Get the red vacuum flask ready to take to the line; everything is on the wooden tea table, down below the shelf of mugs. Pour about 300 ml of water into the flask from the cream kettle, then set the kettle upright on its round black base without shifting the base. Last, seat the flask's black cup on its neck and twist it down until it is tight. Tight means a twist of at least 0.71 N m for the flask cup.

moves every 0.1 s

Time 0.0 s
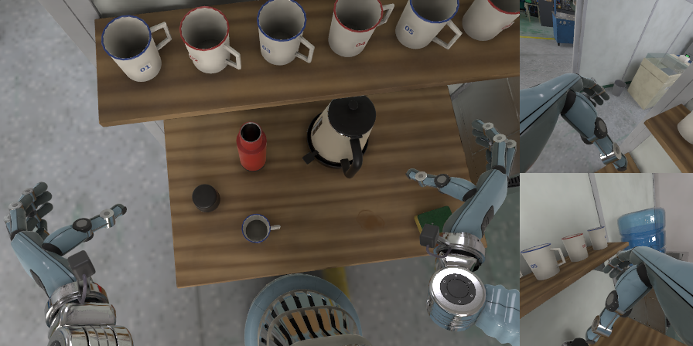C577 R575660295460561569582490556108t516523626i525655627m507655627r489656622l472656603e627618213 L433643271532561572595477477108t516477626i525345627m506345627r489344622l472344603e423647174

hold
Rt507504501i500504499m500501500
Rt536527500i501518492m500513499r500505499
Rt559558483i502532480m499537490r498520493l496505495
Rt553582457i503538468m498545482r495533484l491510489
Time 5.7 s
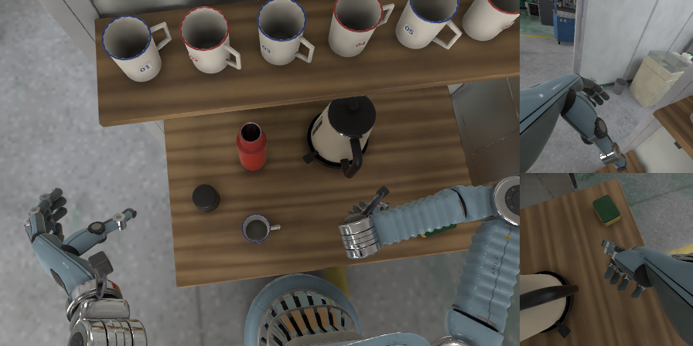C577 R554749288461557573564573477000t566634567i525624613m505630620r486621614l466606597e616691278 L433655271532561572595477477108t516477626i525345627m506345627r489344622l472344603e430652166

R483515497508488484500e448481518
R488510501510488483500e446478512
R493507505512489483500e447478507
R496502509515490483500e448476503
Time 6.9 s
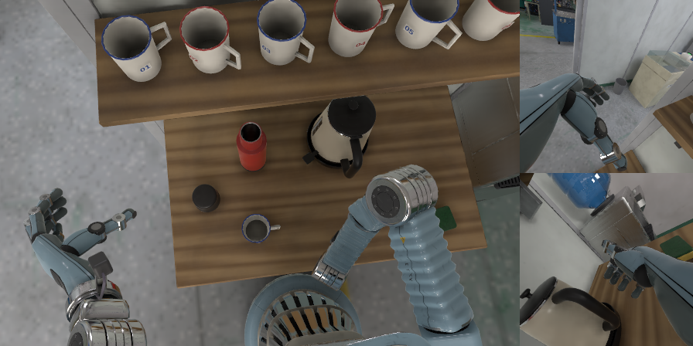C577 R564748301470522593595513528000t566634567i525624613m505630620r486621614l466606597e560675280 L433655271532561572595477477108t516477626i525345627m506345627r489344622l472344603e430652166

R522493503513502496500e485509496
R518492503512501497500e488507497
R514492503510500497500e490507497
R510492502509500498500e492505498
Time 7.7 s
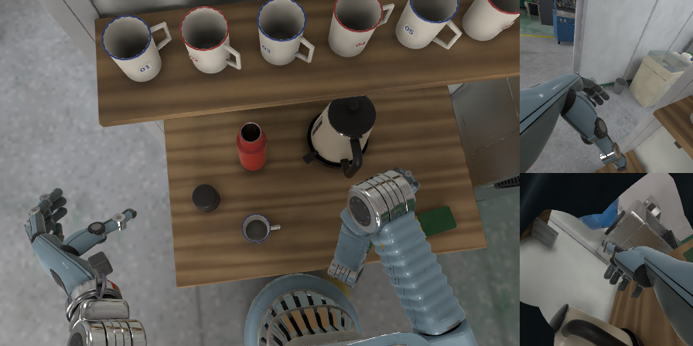C577 R573741303469500595595500531000t566634567i525624613m505630620r486621614l466606597e552679277 L432655271532561572595477477108t516477626i525345627m506345627r489344622l472344603e430652166

hold
R501500499
hold
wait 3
Le489510510
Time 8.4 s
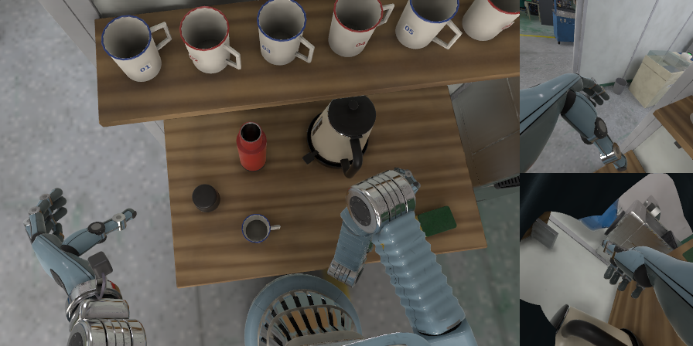C577 R573741303470500595595500530000t566634567i525624613m505630620r486621614l466606597e552680277 L432655271532561572595477477108t516477626i525345627m506345627r489344622l472344603e430652166

Le481518519
Le482518521
Le486515519
Le489512516
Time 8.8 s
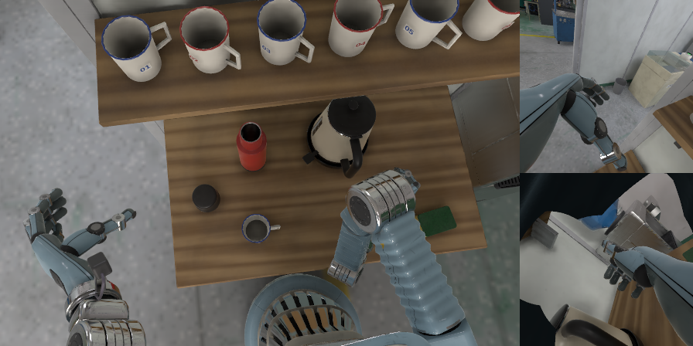C577 R573741303470500595595500530000t566634567i525624613m505630620r486621614l466606597e552680277 L432655271532561572595477477108t516477626i525345627m506345627r489344622l472344603e423660174

Le492509513
Le494507511
Le495506509
hold
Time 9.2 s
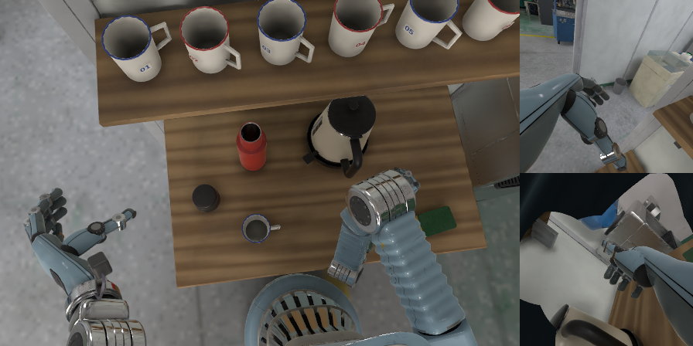C577 R573741303470500595595500530000t566634567i525624613m505630620r486621614l466606597e552680277 L433655271533561572595477477108t516477626i525345627m506345627r489344622l472344603e420663179

Le497504506
hold
Le497503505
hold
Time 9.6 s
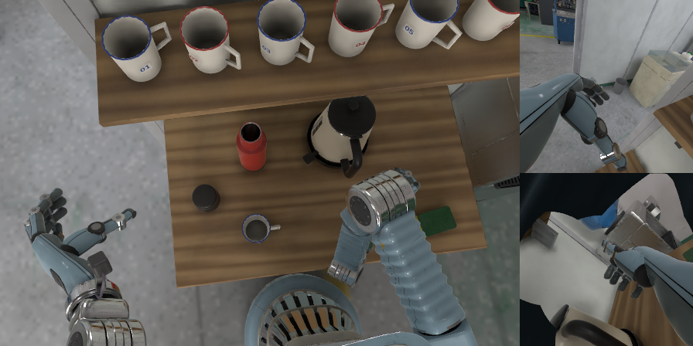C577 R573741303470500595595500530000t566634567i525624613m505630620r486621614l466606597e552679277 L432655271532561572595477477108t516477626i525345627m506345627r489344622l472344603e419664181

Le498503504
hold
hold
L501509506500503499500e498505501
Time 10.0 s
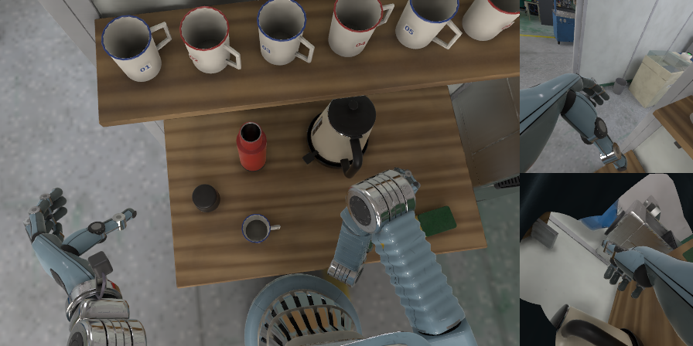C577 R573741303470500595595500530000t566634567i525624613m505630620r486621614l466606597e552680277 L432656271533561572594477477108t516477626i525345627m507345627r489344622l472344603e419665183

L502519514499506497500
L503531523499510494500
L502542527499513492500
L501544528501514492500
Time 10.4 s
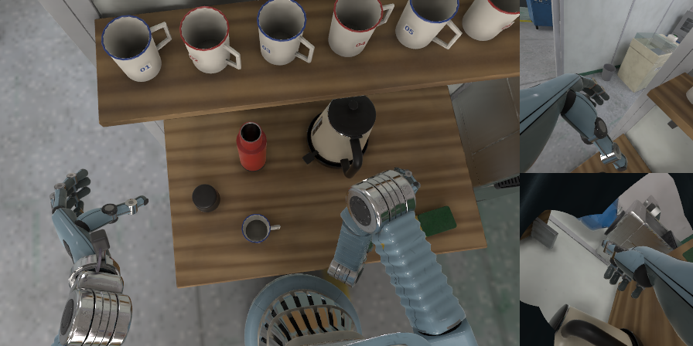C577 R573741303470500595595500530000t566634567i525624613m505630620r486621614l466606597e552680277 L434670282550558564587468462108t516477626i525345627m506345627r489344622l472344603e418670180

L501544528504514491500
L502544529506513491500
L502543530508513492500e500510493
L503542529510513493500
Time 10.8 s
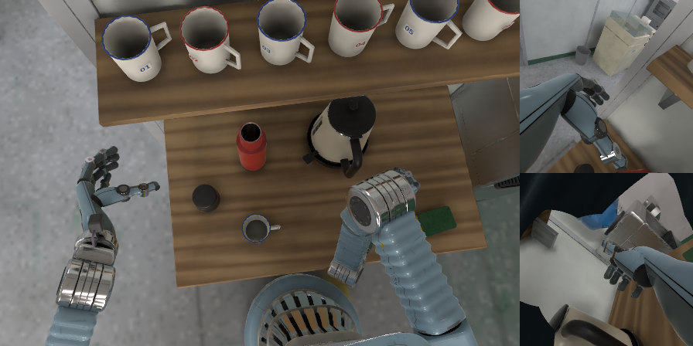C577 R573741303470500595595500530000t566634567i525624613m505630620r486621614l466606597e552680277 L436687293568547557573462444108t516477626i525345627m506345627r489344622l472344603e418674175

L504541528511513493500
L505543525512512494500
L507542522512510496500
L506532514510506497500
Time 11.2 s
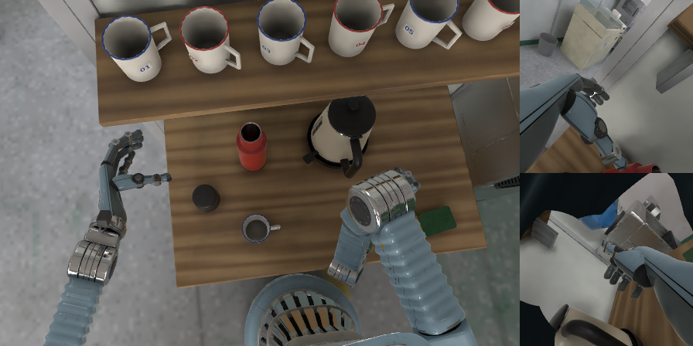C577 R573741303470500595595500530000t566634567i525624613m505630620r486621614l466606597e552679277 L440706305582530548556469423108t516477626i525345627m506345627r489344622l472344603e417673179

L503520506506503498500
L502514502504502499500
L502513503504502499500e498504507
L503514504504502499500e496510505
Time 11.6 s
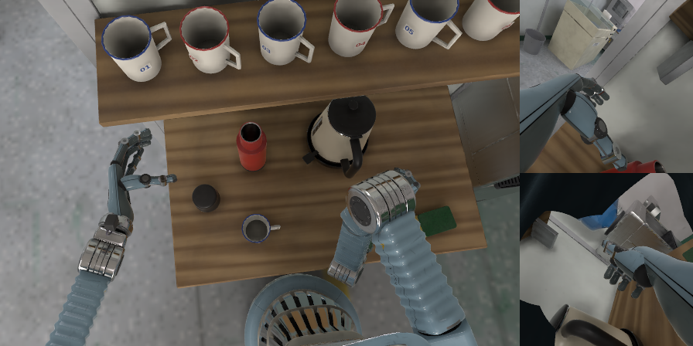C577 R573741303470500595595500530000t566634567i525624613m505630620r486621614l466606597e552680277 L442713307585524547552474419108t516477626i525345627m506345627r489344622l472344603e416673183

L507514503504504499500e498503509
L508517502505504498500e500490517
L508532504509503498500e501483537
L513544503514504497500e502489558
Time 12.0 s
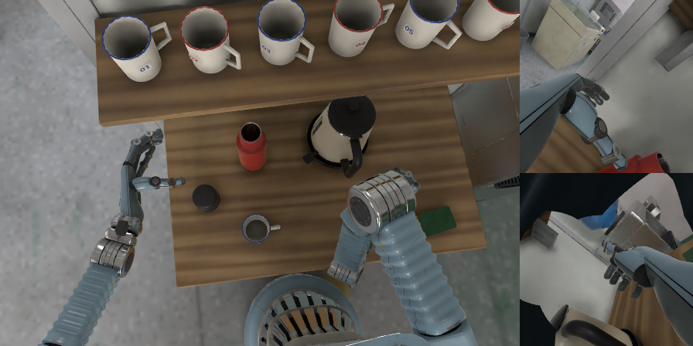C577 R573741303470500595595500530000t566634567i525624613m505630620r486621614l466606597e552679277 L446724309589516544546483413108t516477626i525345627m506345627r489344622l472344603e416670192

L519550497515504496500e502509563
L521547491515502495500e501529554
L518536489512501495500e501534538
L513525490508500496500e500529521
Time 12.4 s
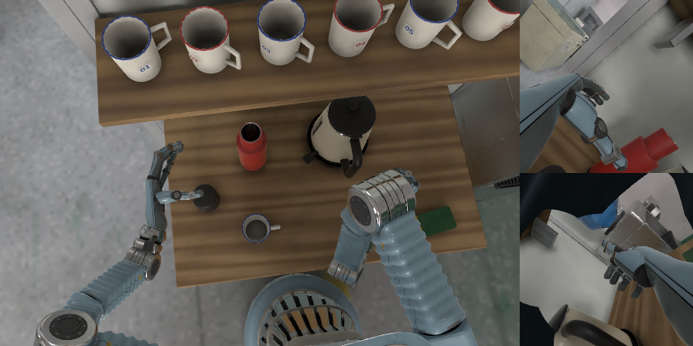C577 R573741303470500595595500530000t566634567i525624613m505630620r486621614l466606597e552679277 L454741305591502542542499409108t516477626i525345627m506345627r489344622l472344603e417679216

L507512495504500498500
L503503498
hold
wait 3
L501499500
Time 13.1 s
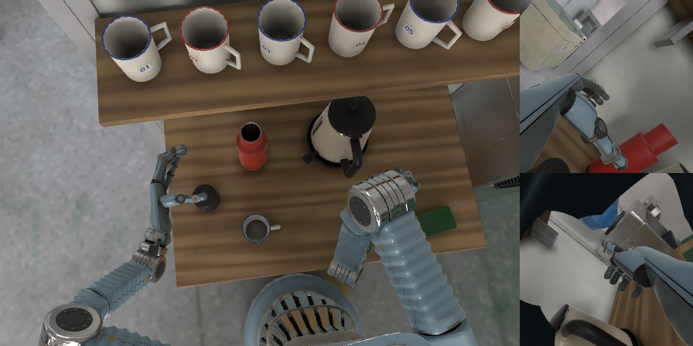C577 R573741303470500595595500530000t566634567i525624613m505630620r486621614l466606597e552680277 L455743304591500542542500409108t516477626i525345627m506345627r489344622l472344603e417683218

hold
hold
R500501501i499495499m500494499r500495499l501496499 L501499500
R497505507i499481493m500479493r501480493l502484494 L506501503e499503501
R494510516m500480493r501480493l502485494e505506503 L512503507e500508503
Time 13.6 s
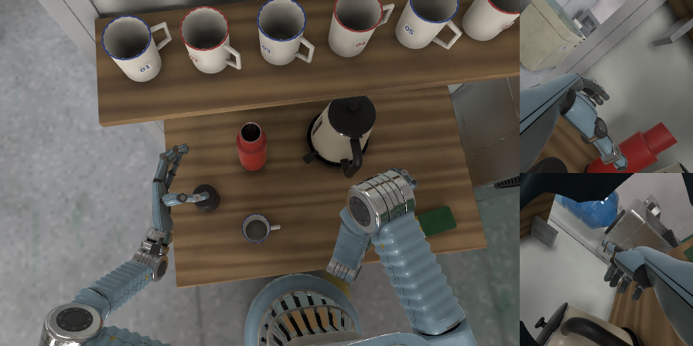C577 R572743306470500595595500530000t566634567i524611609m505615616r487608610l468595594e552680277 L457743305591500542542501409108t516477626i525345627m506345627r489344622l472344603e417684218

R489516526i500495498m500495498r500495498l500496498e509510505 L518506512e501513506
R486519532i500496498m500496498r500496498l500497498e507512504 L523507516e503514512
R481516531t498501499i500496498m500496498r500496498l500497498 L526508517499500500500e506512518
R476511527t496502499r501496498l500497498 L525507516
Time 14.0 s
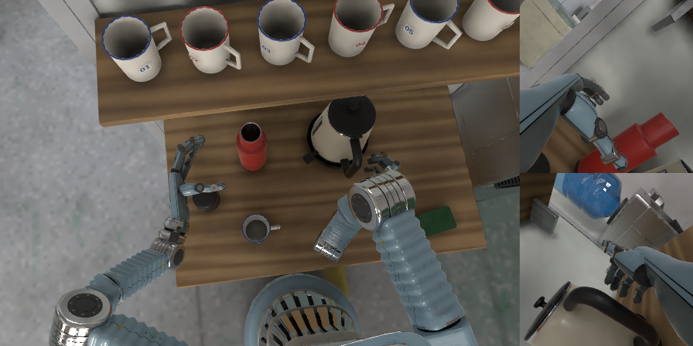C577 R565750319470499595595500530000t564634567i524604605m505608612r487600607l468590590e554685279 L467746313591500542542500409108t516477626i525345627m506345627r489344622l472344603e419690223

R474505516t495502499i500496498m500495497r500496498l500497498 L520505512
R475501506t502499501i500498499m500498499r500498499l500498499 L514504509
R480500501i500499500 L507501505
R486500499
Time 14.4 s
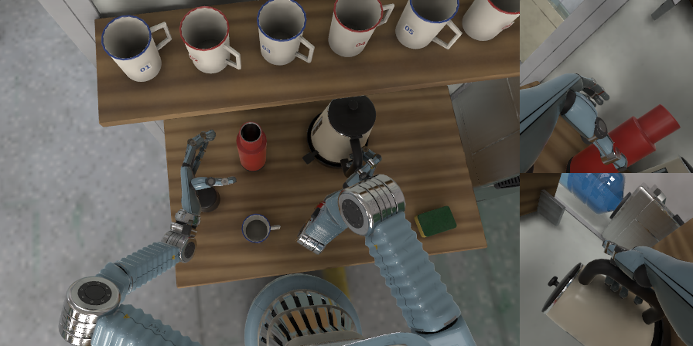C577 R555751322470500595595500530000t565634568i524602605m505605611r487598606l468588589e550686277 L472748316591500542542500409108t516477626i525345627m506345627r489344622l472344603e421693229

hold
hold
R500500500
hold
Ri500488489m501486488r501487488l501490490 L502500500
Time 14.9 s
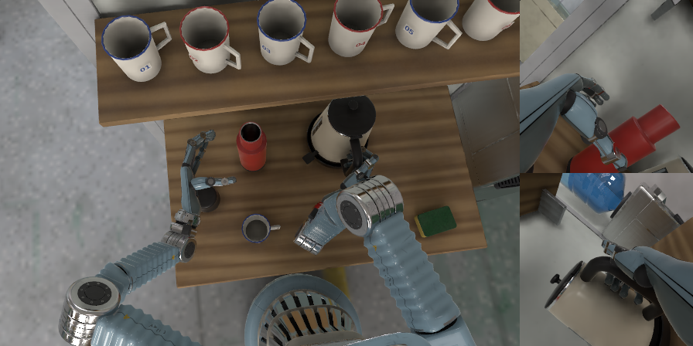C577 R554751322470500595595500530000t566634568i524602605m505605611r487598606l468588589e549686276 L472748316591500542542500409108t516477626i525345627m506345627r489344622l472344603e421693229

L509500504
Ri500489488m500487487r500488488l500491489 L518500508
Ri500490488m499489487r499490487l500501501 L529500513
Ri500490488m500489486r500490487 L536500517e515507525
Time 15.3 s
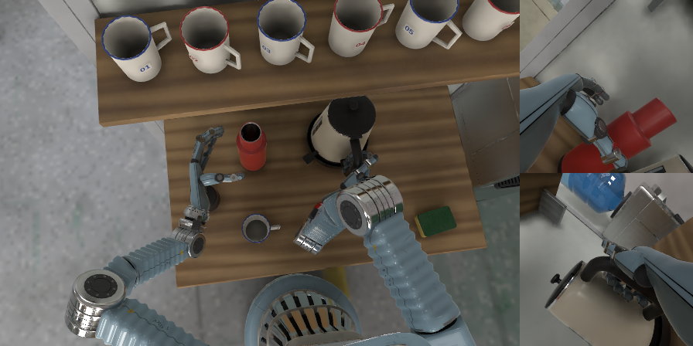C577 R554751322470500595595500530000t566634568i523587589m505588594r488582589l469577579e549686276 L480748319591500542542500409108t516477626i525345627m506345627r489344622l472344603e423695233

Ri500490487m500489486r500490486 L534500516e516506525
Ri500500499m500490485r500491486 L528500512
Ri500501500m500500501r500500501l500499499 L524500510
Ri500501500m500501500r500500501 L521499509
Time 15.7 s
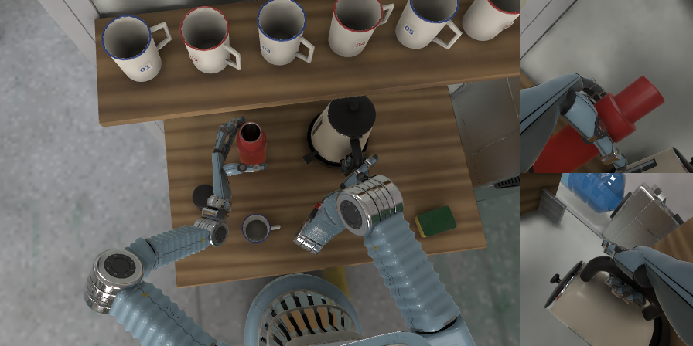C577 R554751322470500595595500530000t566634568i523580582m505576578r488571574l470580582e549686276 L493748326591500542542500409108t516477626i525345627m506345627r489344622l472344603e430698242

Ri500500499m500501500r500501500 L516499507
Ri500500499m500500499r500500499l500499498 L511500505
Ri500499498m500500498r500500499l500498498 L506500502
Rm500500499r500500499
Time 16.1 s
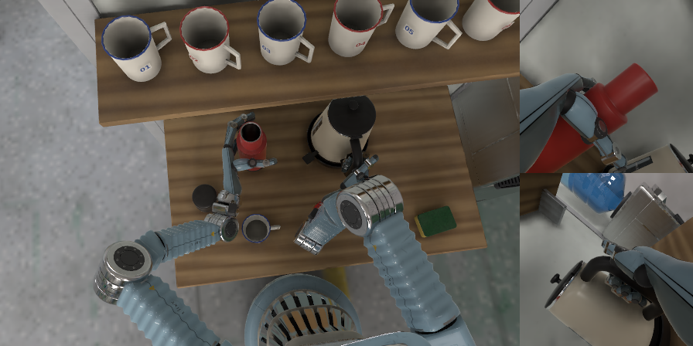C577 R554751322470500595595500530000t566634568i523580581m505577580r488573576l469579580e549686276 L498748328591500542542500409108t516477626i525345627m506345627r489344622l472344603e432699246

Ri500499498m500499497r500499498l500499499
Ri500499498r500499498l500499499
Ri500499498m500499497r500499498 Lt500495500i500505500m500505500r500505500
Ri500499498
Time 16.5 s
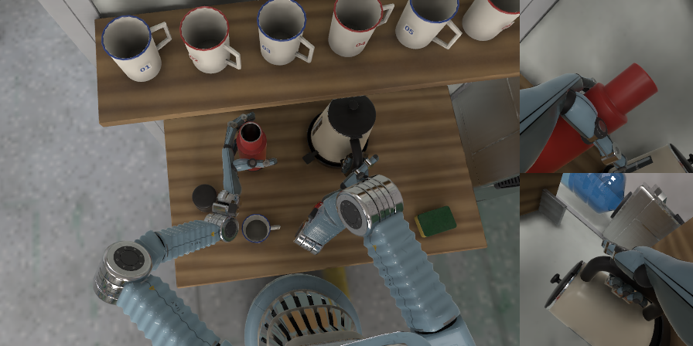C577 R554751322470500595595500530000t566634568i523578579m505576577r488572574l469577579e549686276 L498748328591500542542500409108t516476626i525346627m506346627r489345622l472344603e432699246

Ri500499498m500499497r500499498l500499499 Lt500495500i500505500m500505500r500505500
Ri500499498 Lt500496501i500505500m500505500r500505500
Ri500499498m500499497r500500498 Lt500496502i500505500m500505500r500505500
Ri500499498r500500498l500499499 Lt500496500i500505500m500505500r500505500
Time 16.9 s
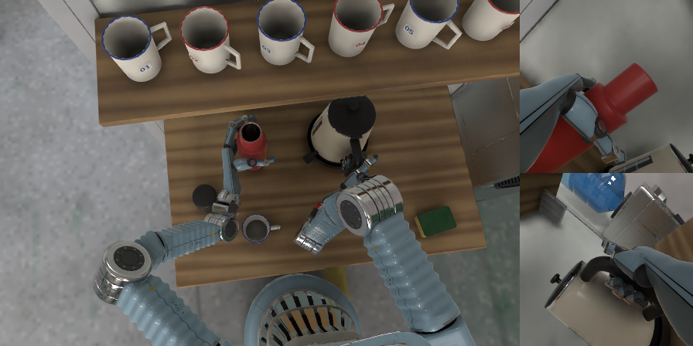C577 R554751322470500595595499530000t566634568i523576577m505575574r488572572l469577578e549686276 L498748328591500542542500409100t516470627i525354627m506353627r489353622l472344603e432699246

Ri500499498m500500497 Lt500494499i500505500m500505500r500505500
Ri500499498m500500497r500500498 Li500505500m500505500r500505500
Ri500499498l500499499 Li500505500m500505500r500505500
Ri500499498m500500498r500500498 Li500505500m500505500r500505500
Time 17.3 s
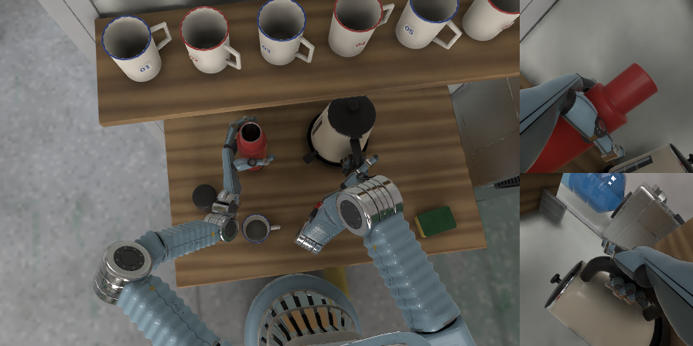C577 R554751322469500595595499531000t566634568i523575575m505574571r488572570l469576578e549686276 L498748328591500542542500409089t516465628i525360627m506359627r489359622l472344603e432699246

Ri500499498m500500498 Li500505500m500505500r500505500
R500499499500501501500i500499498m500500498r500500498 Lt500502501i500505500m500505500r500505500
Ri500499498m500500498l500499499 Li500505500m500505500r500505500
Ri500499498m500500498r500500498 Li500505500m500505500r500505500
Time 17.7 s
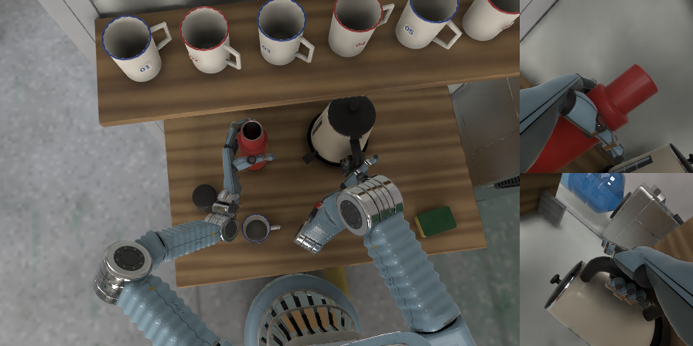C577 R554751322470500595595500530000t566634568i523573573m505573570r488572568l469575577e549686276 L498748328591500542542500409084t516467629i525366627m506366627r489365622l472344603e432699246

Ri500499498m500500498 Li500505500m500505500r500505500
Ri500500498m500500498r500500498 Li500505500m500505500r500505500
Ri500500498m500500498l500499499 Li500505500m500505500r500505500
Ri500500498m500500498 Li500505500m500505500r500505500
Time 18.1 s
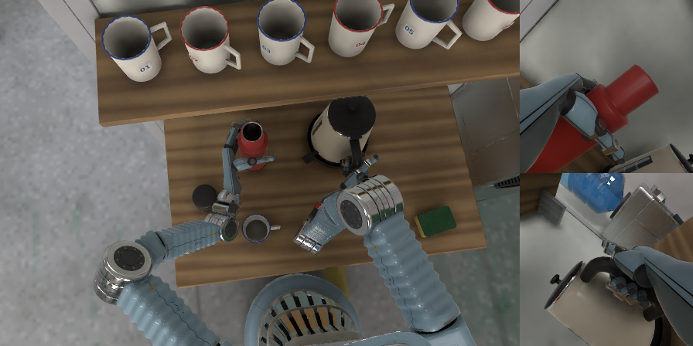C577 R554751322470500595595500530000t566634568i523573572m505573568r488572567l469575577e549686277 L498748328591500542542500409080t516468629i525372627m506371627r489371622l472344603e432699246

Rm500500498r500500498 Li500505500m500505500r500505500
Ri501500498m500500498 Li500505500m500505500r500505500
Rm500500498l500499499 Li500505500m500505500r500505500
Ri500500498m500500498 Li500505500m500505500r499500500
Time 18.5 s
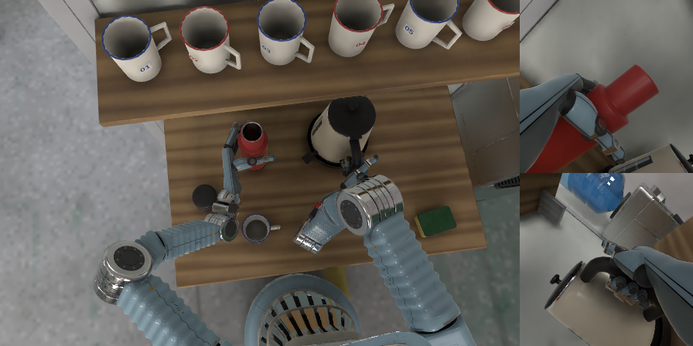C577 R554751322470500595595500530000t566634568i524572571m505572566r488572566l469574576e549686277 L498748328591500542542500409073t516468629i525379627m506378627r489377622l472344603e432699246

Ri500500498m500500498r499500498 Li500505500m500505500r500499500
Rm500500498 Li500505500m500505500
Ri500500498m500500498l500499499 Li500505500m500505500
Rm500500498r500500498 Lt500497500i500501500m500501500r500501500
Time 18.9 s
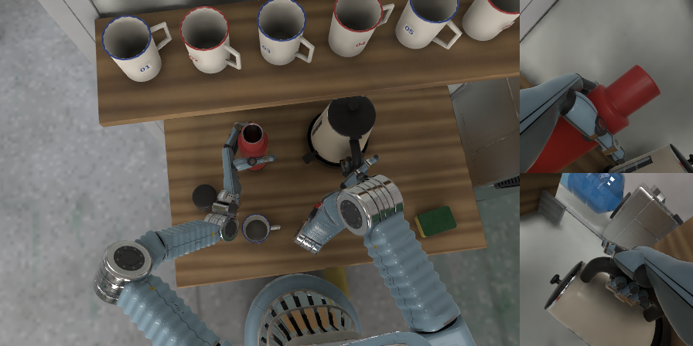C577 R554751322470500595595500530000t566634568i524572570m505571565r487571565l469573576e549686276 L498748328591500542542500409068t516468629i525384627m506384627r489377622l472344603e432699246

Ri500500498m500500498 Lt500488501i500505499m500502499r500502500l500501501
Ri500500498m500500498 Lt500480502i499510499m500504499r500503500
Rm500500498r500500498 Lt500480502i499513498m500507499r500504500
Ri500500498m500500498l500499499 Lt500485501i499515498m500509498l500501501
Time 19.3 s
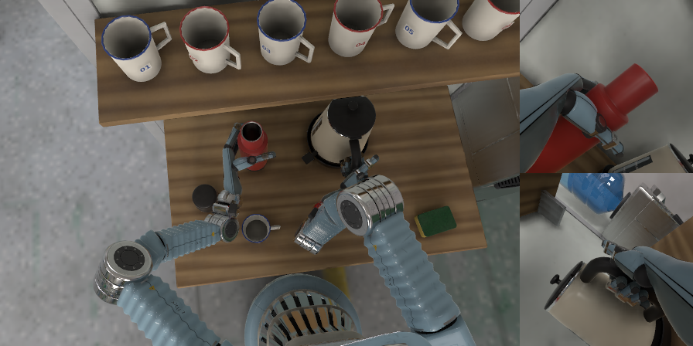C577 R554751322470500596596500530000t566634568i524571569m505571563r487571564l469573576e549686277 L498748328591500542542500409059t516458630i525383628m506382628r489378622l472345604e432699246

Rm500500498 Lr500505500
Ri500500498m500500498r500500498 L500499500l500501501
Ri500500498m500500498 Ll500501501
hold
Ri500500498m500500498r500500498
Rl500499499
Ri500500498m500500498 Ll500501501
Rr500500498
Ri500500498m500500498
hold
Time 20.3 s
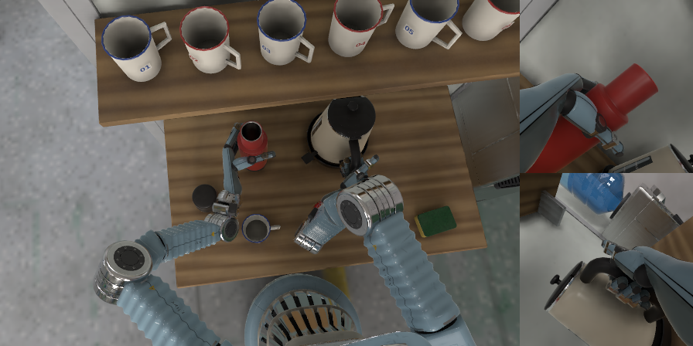C577 R554751322470499596596500530000t566634568i523569567m505570561r487569563l470571575e549686276 L498748328591500542542500409059t516459630i525384628m506383628r489378622l472347606e432699246

Ri500500498m500500498r500500498
hold
Ri500500498m500500498
R499499499r500500498
R499493499i501500498m500500498
R500485498l501499499
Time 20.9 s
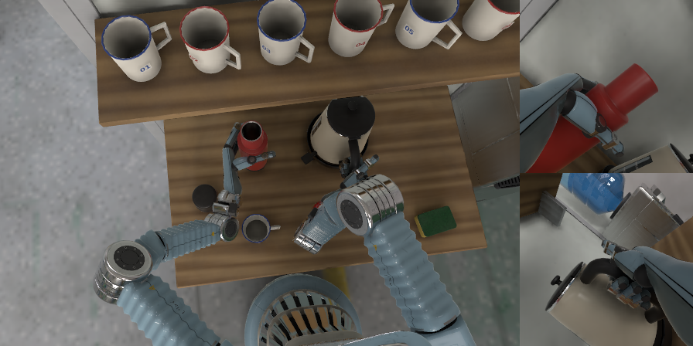C577 R554749322470499595595500530000t566634568i524568566m505569560r487568561l470571574e549685276 L498748328591500542542500409059t516459630i525384628m506383628r489378622l472347606e432699246

R501474496i500500498m500500498r500500498
R501467495i500500498
R500459495499499500500t497501499m500501498r500500498l500499499
R501455497497498499500t496502499m500501498
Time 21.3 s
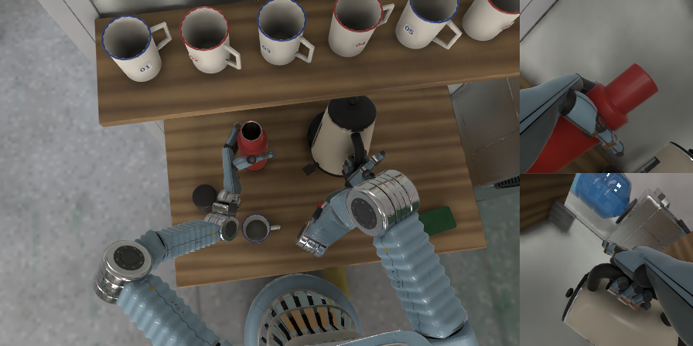C577 R554735320469502595595501531000t564634567i524568567m505568558r488566558l470570573e551672275 L498748328591500542542500409059t517459630i525384628m506383628r489378622l472347606e432699246

R500460501494495499500t496502499i500500497m500501498r500501498
R498466507493491499500t495502498m500501498r500501498l500499499
R498474508491490499500 L500499499
R498476507490490499500t497501499m500501498r500501498
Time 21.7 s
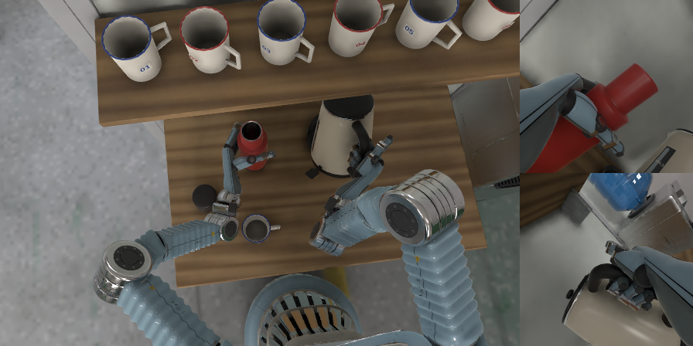C577 R552723323457516589590505543000t558637565i524567566m505567557r488565557l470569572e559652271 L498748328591500542542500409059t517459630i525384628m506383628r489378622l472347606e432699246

R498478506490489498500t497501499m500501498l500499499e532466488
R499479507490489497500r499501498e540471490
R499479508489490497500m500501498e546475489
R499478507489489497500r500501498l500500499e549479486 Lt498488500
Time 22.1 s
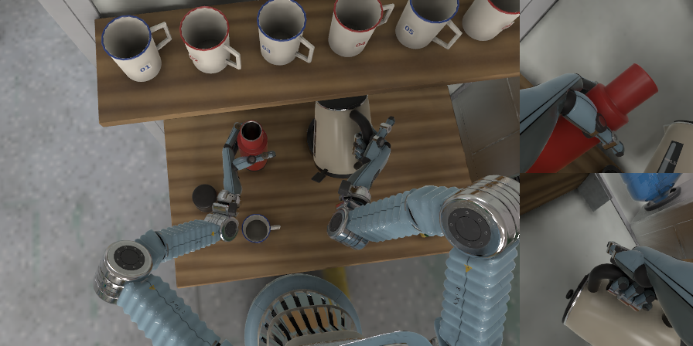C577 R551717326446531579584510554000t556637565i524567566m505567557r487564556l470568572e576639266 L498748328591500542542500409059t517459630i525384628m506383628r489378622l472347606e432699246

R500477507491487497500i500500497m500501498e552484484
R501476508493486497500r500501498e555490484 L500498499
R503475509495485497500m500501498l500500499e557494482 L501492499
R505475509496484498500i500501497m500501498e560501480 L501483498
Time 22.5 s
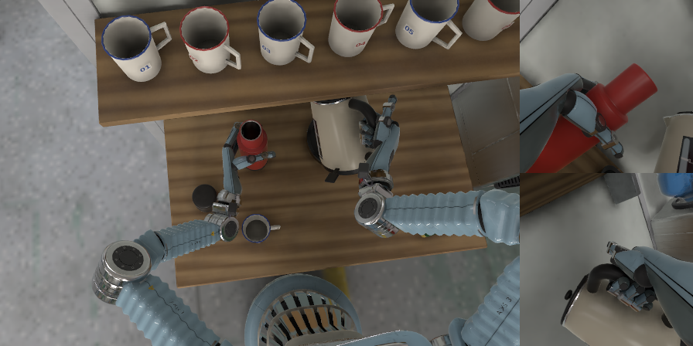C577 R551708330432543560570513570000t556637564i523566565m506566556r487564555l470568570e599634259 L498746328591500542542499409061t515461630i525383628m506382628r489378623l472347606e432698245

R510475507498482500500r500501498e567511477 L504471494
R515476506500481500500i500501497m500501498l500500499e572521474 L509464488
R522478502500481500500e573530468 L520468482
R529481496500481500500i501500497m500501498r500501498e570536459 L531478478500502501500
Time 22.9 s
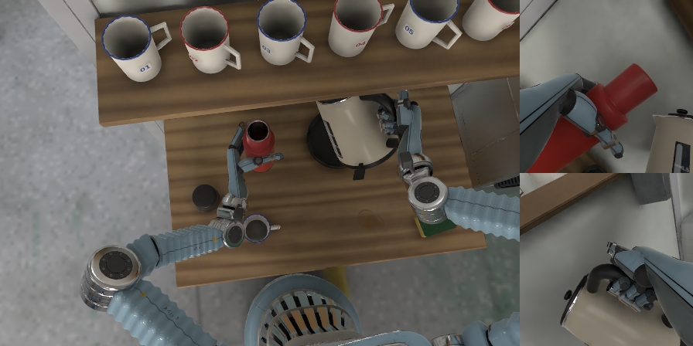C577 R556700332420544541551514585000t556637564i523566564m506566555r488564554l470569570e629642248 L502735324590500543543499410061t515461630i525383628m506382628r489378623l472347606e430690243

R535483487500481500500l500500499e566544450 L540488477501503500500
R538485479500482500500m500501498e557551445 L544496478501503500500
R534485474500483501500r499501498e544552446 L542500480500503500500
R526485472500485501500i500501497l500500499e530548454 L537500482500503500500t501487501
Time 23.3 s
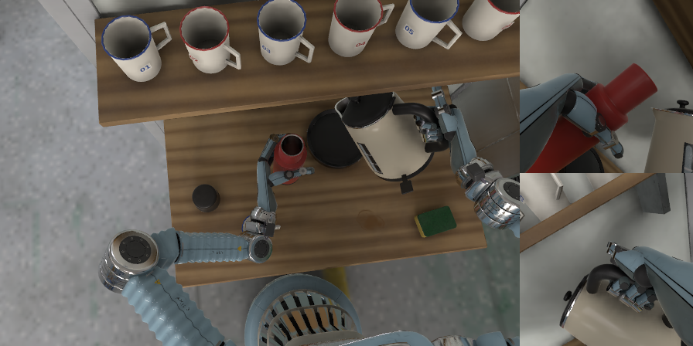C577 R574695322412544517525514596000t556637564i524565563m506565554r487563553l470569569e654663226 L523732314592501539539500408061t515461630i525383628m506382628r489378623l472347606e437693250

R521482470500486501500e519542460 L535499483501503500500
R518480466500485500500r500501498e514539462 L537500482501504500500
R518477461500485500500i500501497l500500499e508534465 L539500481
R516472457500484501500e504529470 L534498483500503500500
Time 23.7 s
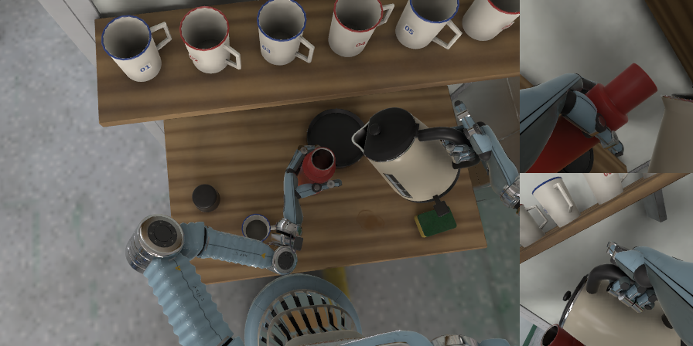C577 R582688306410544499505514599000t556637564i524565563m506565554r487563553l470569567e661681209 L539732306594500535535500406059t516458630i525384628m506382628r489378623l472347606e447699258

R514472456500483501500e501526477 L525499487
R509475464500485500500l500500499e500515486 L513499493
R505481474499489500500r500501498 L504499497500501500500
R502487486i500500497
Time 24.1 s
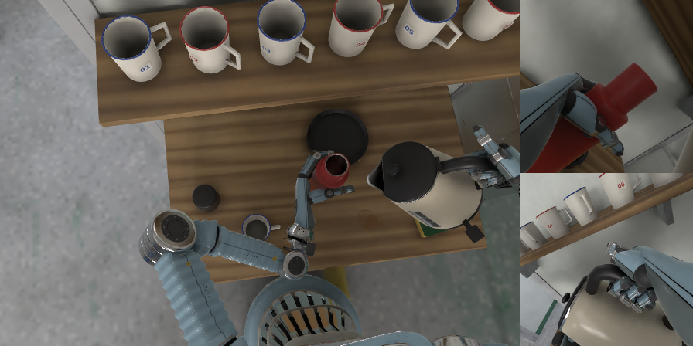C577 R587680291412544483488513598000t556637564i524565562m506565554r487563552l470569567e661689200 L545733303594501533533500406059t516458630i525383628m506382628r489378623l472347606e452701262

Rl500500499
hold
R499496499500499500500
Rr500501498l500500499
